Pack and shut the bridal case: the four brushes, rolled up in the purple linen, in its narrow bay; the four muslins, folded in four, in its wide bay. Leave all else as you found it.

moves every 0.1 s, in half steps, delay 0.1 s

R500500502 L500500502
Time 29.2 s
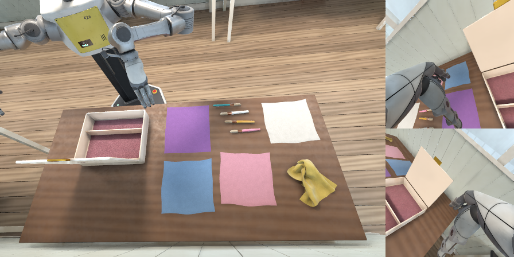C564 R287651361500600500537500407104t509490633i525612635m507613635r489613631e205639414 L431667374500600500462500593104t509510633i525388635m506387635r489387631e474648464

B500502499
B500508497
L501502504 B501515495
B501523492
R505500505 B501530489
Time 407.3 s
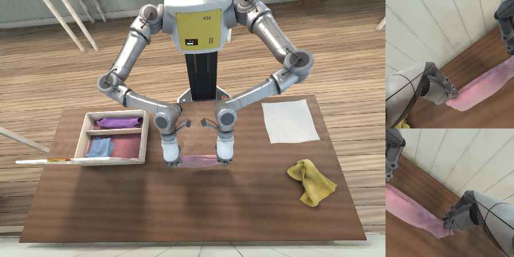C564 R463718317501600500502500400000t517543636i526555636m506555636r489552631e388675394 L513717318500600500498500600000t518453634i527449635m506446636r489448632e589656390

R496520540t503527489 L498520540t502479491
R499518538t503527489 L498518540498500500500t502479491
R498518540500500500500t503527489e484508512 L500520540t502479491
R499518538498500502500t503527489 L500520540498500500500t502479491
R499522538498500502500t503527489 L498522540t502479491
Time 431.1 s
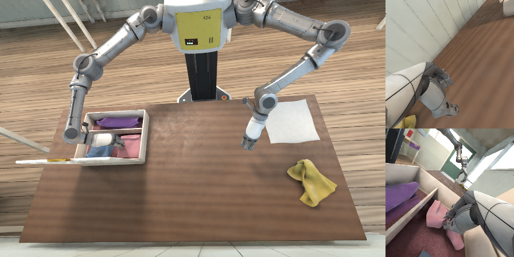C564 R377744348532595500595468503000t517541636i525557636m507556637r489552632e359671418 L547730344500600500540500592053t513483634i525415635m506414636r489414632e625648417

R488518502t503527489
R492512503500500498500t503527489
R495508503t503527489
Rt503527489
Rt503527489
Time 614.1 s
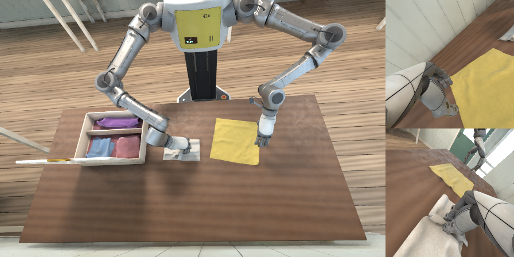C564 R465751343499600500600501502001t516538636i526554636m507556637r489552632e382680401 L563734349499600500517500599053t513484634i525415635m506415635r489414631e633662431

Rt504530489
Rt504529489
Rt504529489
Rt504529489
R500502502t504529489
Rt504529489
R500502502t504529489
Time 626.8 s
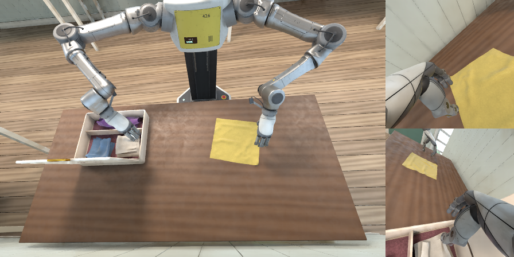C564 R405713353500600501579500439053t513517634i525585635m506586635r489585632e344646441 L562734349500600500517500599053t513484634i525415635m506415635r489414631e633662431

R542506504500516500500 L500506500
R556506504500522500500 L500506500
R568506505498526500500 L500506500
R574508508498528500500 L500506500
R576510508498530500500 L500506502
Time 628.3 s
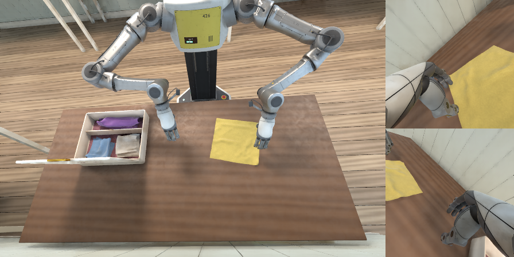C564 R461722355501600500521500402053t513516634i525585635m506586635r489585632e373679407 L562738348500600500517500599053t513484634i525415635m506415635r489414631e632665430

R574522504498520502500e581534453 L500506500
R574522504500520500500 L500504500
R572522504500518500500 L498504500
R572520504500518500500 L498506500
R572522504500520500500 L500506502
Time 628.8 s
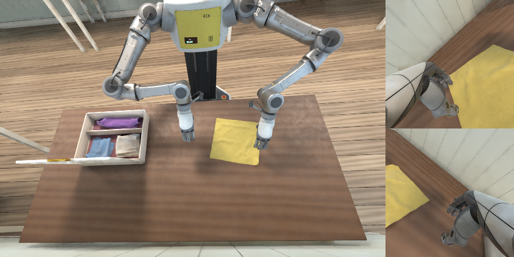C564 R481727355500600500502500400053t513516634i525585635m506586635r489585632e396689397 L562739347500600499518501598053t513484634i525415635m506415635r489414631e631666430

R574522504498520500500e592524476 L500506502
R574522506498518500500e589520482 L500504500
R570526506498516500500e587520488 L498504500
R566532503500512500500 L498506500
R560536504500508500500 L500506500
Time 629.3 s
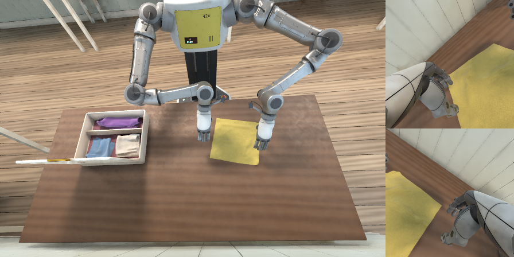C564 R502734356500600500485500401053t513516634i525585635m506586635r489585632e419695392 L562741347500600499518501598053t513484634i525415635m506415635r489414631e631667430

R550534505 L500504500
R536530503 L498504502
R524520501 L498504502
R514512502 L498504500
R506506503
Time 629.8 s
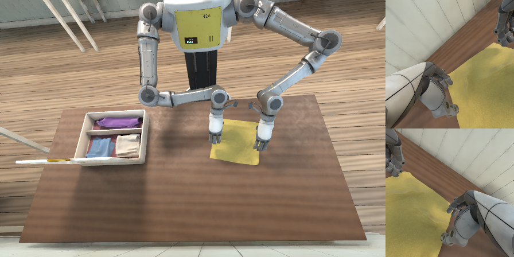C564 R513741356500600500482500402053t513516634i525585635m506586635r489585632e429699393 L563742347500600499518501598053t513484634i525415635m506415635r489414631e631668430

hold
hold
hold
hold
R496500501
L498500502
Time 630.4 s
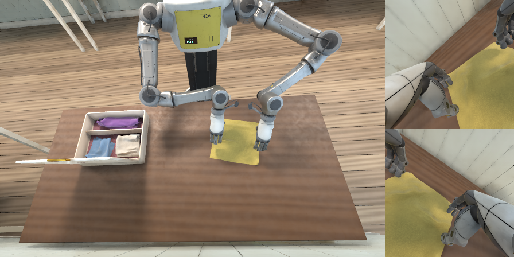C564 R513742356500600500483500402053t513516634i525585635m506586635r489585632e429699393 L563742347500600499518501598053t513484634i525415635m506415635r489414631e631668430

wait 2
L498500502
hold
R498504502 L498502502
R498508500 L498508502
R498516500 L500516502
R500522502e502504502 L499522504
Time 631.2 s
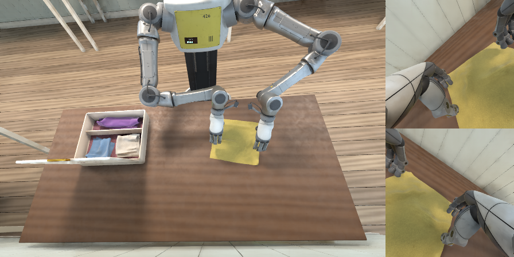C564 R513743356500600500483500402053t513516634i525585635m506586635r489585632e429700394 L562743347500600499518501598053t513484634i525415635m506415635r489414631e631669430

R500526502e502504502 L497524504
R498528502 L498524502
R498524502 L498522502
R498518502 L500518502500500498500
R500510502 L500510502
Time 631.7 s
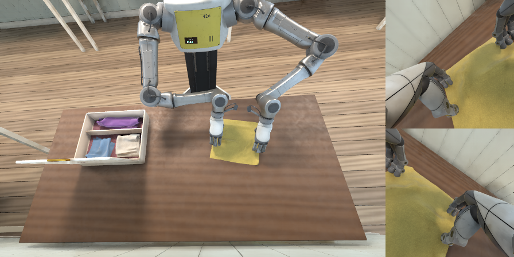C564 R513749356500600500482500402053t513516634i525585635m506586635r489585632e429702395 L562750347500600500518500598053t513484634i525415635m506415635r489414631e630673430

R500504502
hold
hold
R498502502500502502500 L498502502
R498504502 L498504502500500502500
R500506502 L500506502
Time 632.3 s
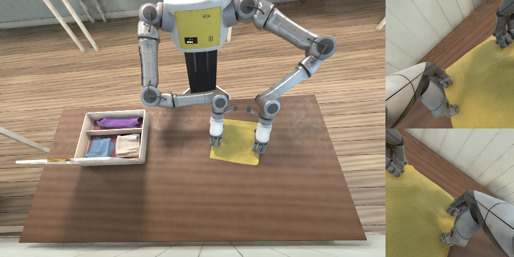C564 R513751356500600500482500402053t513516634i525585635m506586635r489585632e430702395 L562751347500600500518500598053t513484634i525415635m506415635r489414631e629674430

R498506502 L500506502
R498506502 L498506502
R498508502 L498506502
L500508502t500499500
Rm500499501
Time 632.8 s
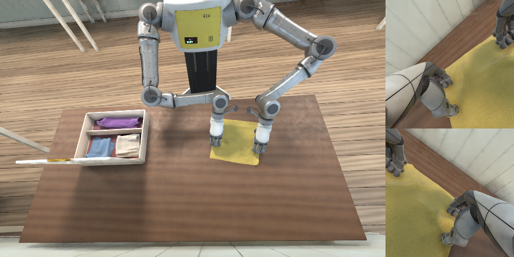C564 R513751356499600499482499402053t513516634i525585635m506586635r489585632e430702395 L562751347500600499518501598054t513484634i525415635m506415635r489414631e629674430

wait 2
Rt501503500i500497500m500497500r500496500 Lt501496500i500503500m500503500r500503500
R498506502500500498500t501505500i500495500m500495500r500494500 Lt501495500i500505500m500505500r500505500
L498506502500500498500r500505500
Ri500495500m500495500r500494500 Lt501495500i500505500m500504500r500505500
Rt501504500i500495500m500495500r500494500 Lt501495500i500505500m500504500r500505500
Ri500495500r500494500 Li500505500m500504500r500505500
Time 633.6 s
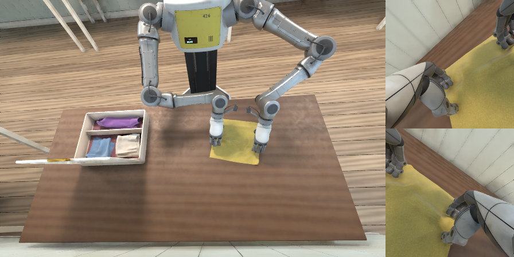C564 R513751356500600499482499402044t513519634i525580635m506580635r489578632e429702396 L562751347500600499518501598045t513481634i525420635m506420635r489420631e629674429

Rt501504500i500495500m500496500r500494500 Lt501496500i500505500m500504500r500505500
Rt501504500i500495500m500496500r500494500 Lt501496500i500505500m500504500r500505500
Rt501504500i500495500m500496500r500494500 Lt501495500i500505500m500504500r500505500
R500502502t501504500i500495500m500496500r500494499 L501504504t501495500i500505500m500504500r500505500
R500498502t501505500i500495500m500496500r500494499 L501500504t501495500i500506500m500504500r500505500
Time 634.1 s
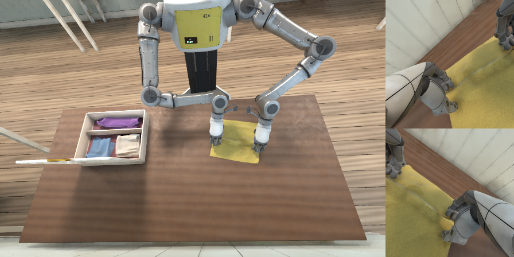C564 R513751356500600499482499402035t514523634i525573635m506574635r489569632e429702396 L562751347500600499518501598035t514476634i525426636m506426635r489427631e629674429

R500492502500498500500t501505500i500495500m500496500r500494500 L500492502t501495500i500506500m500504500r500505500
R498484502t501504500i500495500m500496500 L500484502t501495500i500506500m500504500r500505500
R498478502502500500500t501504500i500495500m500496500r500495500 L498478502502500500500t501495500i500506500m500504500r500505500
R500478502t501504500i500495500m500496500r500494500 L500478502t501495500i500506500m500504500r500505500
R500480502t501504500i500495500m500496500r500494500 L500480502t501495500i500506500m500504500r500505500
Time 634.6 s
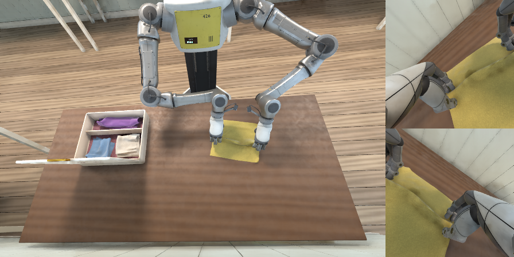C564 R513748356500600500482500402021t515529634i525566636m506568635r489561632e429701395 L562748347500600500518500598020t515469634i525434636m506432635r489435631e630672430

R500480502t501504500i500495500m500496500r500495500 L500480502t501495500i500506500m500504500r500505500
R498480502t501504500i500494500m500496500r500494500 L500478502t501496500i500506499m500504500r500505500
R498482502t501504500i500494500m500496500 L500480502t501496500i500505499m500504500r500505500
R500486502t501504500m500496500r500501500 L498488502t501496500m500504500
R500492502t501504500m500496500 L498494502502500500500t501496500i500502500m500505500
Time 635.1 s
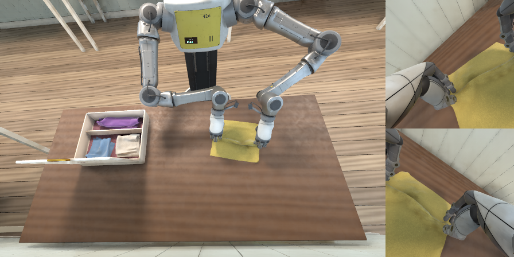C564 R513742356500600500482500402008t516535634i525557636m506562635r489552632e429699394 L563742347500600500518500598005t516462634i525444635m506438635r489443632e631668430

Rt501504500m500496500 Lt501496500m500505500
Rt501504500m500496500 Lt501496500m500504500
Rt501504500 Lt501496500
Rt501504500 Lt500495498i499503499m500501499
Rt501504500 Lt501489496i498507498m500503499
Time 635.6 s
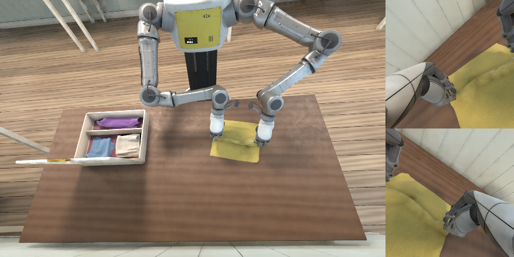C564 R513741356500600501482501402000t517542634i525555636m506555635r489555632e430699393 L563741347500600501518499598000t517457635i525445635m506445635r489445631e631667430

Rt501504500 Lt501490497i499506498
Rt500499500i500499499 Lt500495499i499504499m500501500
R498502502i500500499m500502500r500502500 Lt500498499i500501499m500498500r500498500
Rt500499500i500501500r500503500 Lt500500499i500499499m500497500
R497504504t499497500i500506500m500506500r500507500 L500502502498500500500t499505500i500494499m500493500r500493500
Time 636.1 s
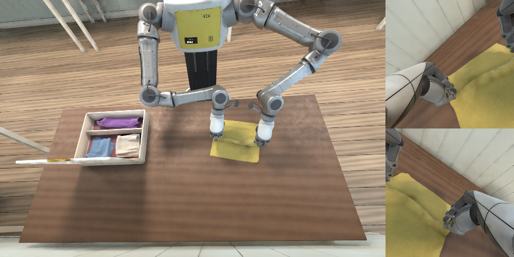C564 R513741356500600501482501402000t517542634i525556635m506556635r489556632e429699394 L563742347500600501518499598000t518456634i525445636m506445635r489444631e631667429

R499504504t500499500i500504500m500503500r500504500 L499502504t500502501i500497500m500497501r500497500
R499504504t499495500i500506500m500506500r500506500e498494498 L497502504t499505501i500495501m500495501r500495500
Rt500498500i500502500m500502500r500502500 L497504504
R498502502t499496500i500504500m500505500r500504500 Lt499506500i500494500m500494500r500494500
R499504504t500498500i500502500m500502500r500501500 L499504504t500501500i500499500m500500499r500499500
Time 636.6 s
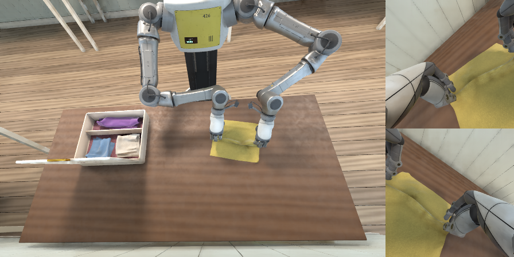C564 R513742357500600501482500402007t517539634i525562635m506562635r489563632e429698393 L562742348500600501518499598007t517461635i525439636m506438636r489437631e631668430

R499504504t499495500i500505500m500505500r500505500 L499504504t500503500i500497500m500497500r500498500
R497504504t500498500i500502500m500501500r500502500 L497504504498500500500t500501500i500499500m500499500
R497504504t499496500i500504500m500504500r500505500 L498504502t499504500i500495500m500495500r500496500
R499506504t500499500i500502500m500501500r500502500 L498504502t500501500i500499500m500499500r500499500
R499508504t499495500i500505500m500505500r500505500 L499506504t500503500i500497500m500497500r500497500
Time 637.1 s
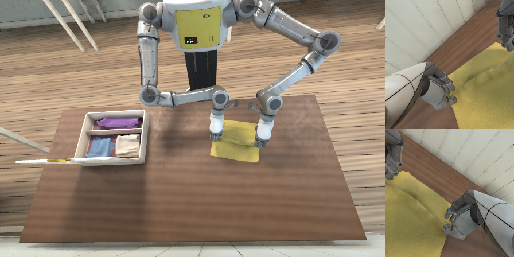C564 R513743357500600501482501402017t516534634i525567635m506567635r489568632e429699394 L562743348500600500518500598015t516465635i525434636m506434635r489433631e631669430

R498510502t500498500i500502500m500502500r500501500 L499508504t500501500i500499500m500499500r500499500
R498510502t499495500i500504500m500504500r500504500 L497510504t499504500i500496500m500496500r500495500
R499514504t500499500i500501500m500501500r500501500 L497514504t500501500i500499500m500499500r500499500
R499518504t499496500i500505500m500504500r500505500 L499518504t499504500i500497500m500497500r500496500
R499522504t500499500i500502500m500502500r500501500 L500522502t500501500i500499500m500499500r500499500
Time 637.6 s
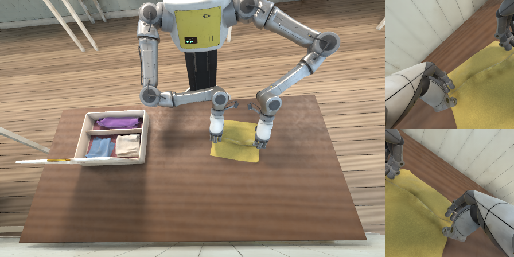C564 R513746358500600501482501402026t515530634i525571635m506571635r489572632e429701395 L562746348500600500518500598021t515468635i525431636m506431635r489430631e631671431

R499520504t499495500i500505500m500505500r500504500 L498520502t499504500i500496500m500496500r500496500
R498516502t500498500i500501500m500501500r500501500 L498516502t500500499i500499500m500499500r500500499
R498512502t499496500i500504500m500504500r500504500 L500510502t499503500i500496500m500497500r500497500
Rt499494500i500506500m500506500r500507500 L500506502t499506500i500494500m500494500r500494500
Rt499493500i500507500m500507500 L498504502t498509500i500491500m500491500r500491500
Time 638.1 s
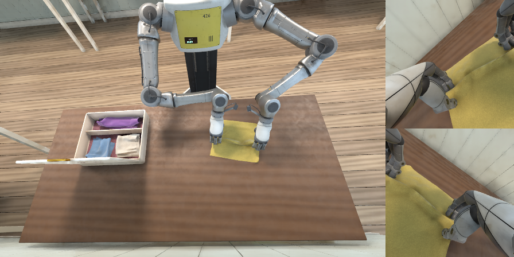C564 R513750358500600501482501402035t514525634i525577635m506576635r489577632e429703396 L563750348500600500518500598028t515471634i525427636m506427635r489427631e630674431

R498502502 Lt499508500i500492500m500492500r500492500
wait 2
Lt500501500
hold
R500502502 L500502502
R500504502
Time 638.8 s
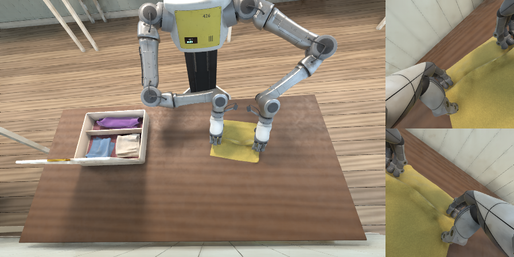C564 R513751358500600501482501402047t513519634i525583635m506582635r489583632e429703396 L562750348500600500518500598047t513480634i525418636m506418635r489417631e630674431

L498504502
R498502502
R498502502 L498502502
L500502502
hold
hold
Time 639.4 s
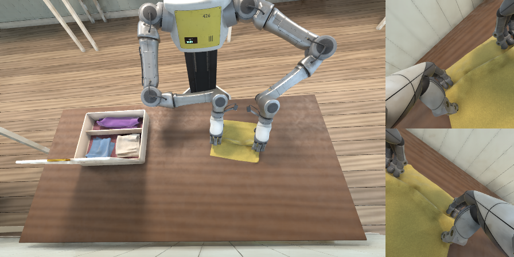C564 R513751358500600500482500402047t513519634i525583635m506582635r489583632e429703396 L562751348500600500518500598047t513480634i525418636m506418635r489417631e630675431

Rt500502500r500499500 Lt500499500i500501500
R498504502t501506500i500496500m500497500r500495500 L498504502t501495500i500505500m500504500r500504500
Rt501507500i500495500m500496500r500494500 L498506502t501494500i500506500m500505500r500505500
Rm500496500r500494500 Li500506500m500505500
Rt501505500i500495500m500496500r500494500 L500506502t501495500i500506500m500505500r500505500
R500504500t501504500i500495500m500496500r500494500 Lt501495500i500506500m500505500r500505500
Rt501504500m500496500r500494500 Lt501495500i500507500m500505500r500505500
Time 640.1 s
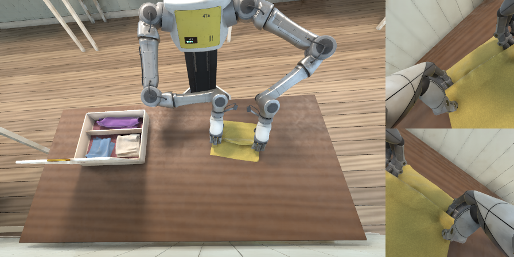C564 R513751358500600500482500402035t515526634i525577635m506577635r489574632e429703396 L562751348500600500518500598035t514475634i525424636m506424635r489424631e630675431

Rt501505500i500495500m500496500r500494500 Lt501495500i500507500m500505500r500505500
Rt501505500i500495500m500496500r500494500 Lt501495500i500507500m500505500r500505500
Rt501505500i500495500m500496500r500494500 Lt501495500i500507500m500505500r500505500
Rt501505500i500495500m500496501r500494500 Lt501495500i499507500m500505500r500505500
Rt501505500i500495500m500496501r500494499 Lt501494500i499507499m500505500r500505500
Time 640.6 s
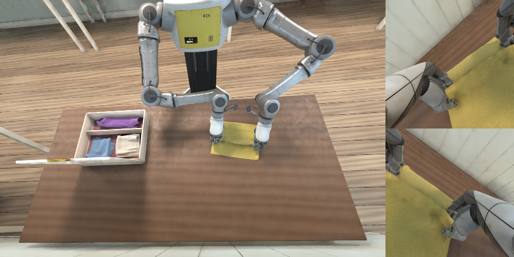C564 R513751358500600501482501402023t515532635i525570635m506571635r489565632e429703396 L562751348500600500518500598019t515469635i525434636m506432635r489432631e630675431

Rt501505500i500495500m500495500r500494499 Lt501494500i500508499m500505500r500505500
Rt501505500i500495500m500495500r500494500 Lt501494500i500507500m500505500r500505500
Rt501506500i500495500m500495500 Lt501493500i500505500m500505500r500505500
Rt501506500i500494500m500495500r500495500 Lt501493500i500506500m500505500r500505500
Rt501507500i499494500m500494500r500495500 Lt501493500i500506499m500505500r500505500
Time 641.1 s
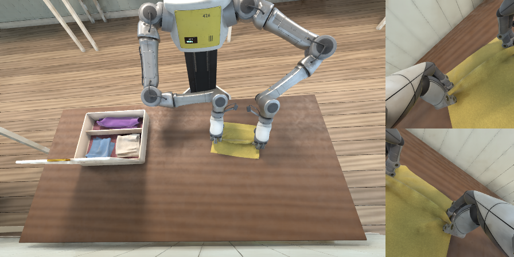C564 R513751358500600501482501402010t516538635i525563636m506564636r489556632e429703396 L562751349500600500518500598004t516462635i525444636m506440636r489440631e630675431

Rt501507500i499493500m500494500 Lt501492499m500505500r500505500
Rt501507500i500493500m500494500 Lt501497499m500506500r500505500
Rt501508499i500493498m500494499 L498506502t501494498i499501499m500501499r500505500
Rt501504499i500493498m500493499 Lt502485496i498506498m500503498
R498506502t501507498i499496499m500497499 Lt503477492i497510496m500504497
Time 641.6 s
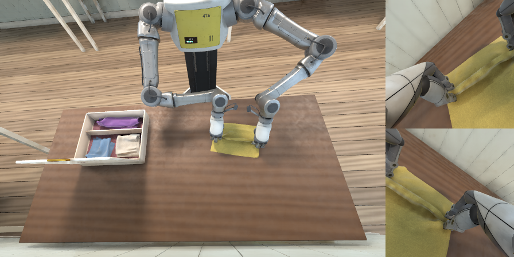C564 R513751358500600500482500402000t517541636i526556636m507558637r489552632e429703396 L562751348500600500518500598000t517460635i526446635m507445636r489447631e630675431

Rt502517495i498492497m500495497 Lt503473490i496514495m499506497
R497504504t503526491i496488495m499494496 Lt503474489
Rt504531489i496485494m499492496 Lt503474490
Rt504530489 L500506502t503474490m500506497
Rt504530488 Lt503474490
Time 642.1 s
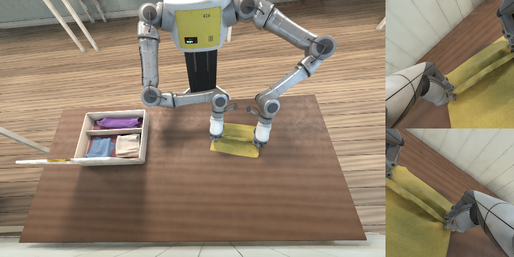C564 R513751358500600501482501402000t517542636i527553635m506556636r489552632e429703396 L562751348500600500518500598000t517458635i525446636m506445635r489448631e630675431

Rt504529489i494488495 Lt503474490
Rt504529489 Lt503474490
Rt504529489 Lt503474490
Rt504529489 Lt503474490m499507497
Rt504529489 Lt503474490
R500500500t504529489 L500502502t503474489i496514494
R500496500t504529489 L500498502t503474489
R500490500t503528489i494486494 L500490502t503474489
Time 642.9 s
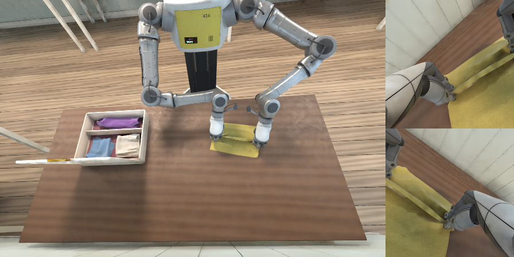C564 R513750358500600501482501402000t517544636i528554636m506556636r489552632e429703396 L562751349500600500518500598000t517458635i524446636m506446635r489448631e630674431

R498482502t503528489 L498482502t503474489
R498480502t503528489 L498480502t503474490
R498480502t503528489 L500480502t503474490
R500480502t503527489 L500480502t503474490
R500480502t503527489 L500480502t503475490
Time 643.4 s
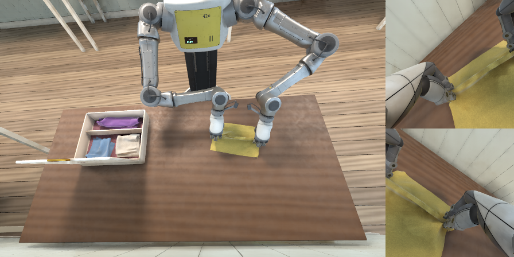C564 R513745358500600500482500402000t517544636i527555636m506556636r489552632e429701395 L562746349500600500518500598000t517457635i524444636m506445636r489448631e631671431

R500482502t503527489 L498480502t503475490
R498484500t503527489 L498482502t503475490
R500488500t503527489 L498486502t503475490
R500492502t503527489 L500492500t503475490
Rt503527489 Lt503475490
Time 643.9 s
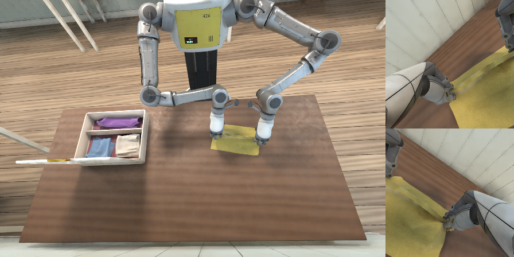C564 R513741358500600501482501402000t517545636i527555636m506556636r489552632e430700394 L562741349500600500518500598000t517457635i524444636m506445636r489448631e631669431

Rt503527489 L498500502t503475490
Rt503527489 Lt503475490
Rt503527489 Lt503475490
Rt503527489 Lt503475490
R498500502t503527489 L500498502t503475490
R498494502t503527489 L500494502t503475490
R498486500t503527489 L498488500t503475490
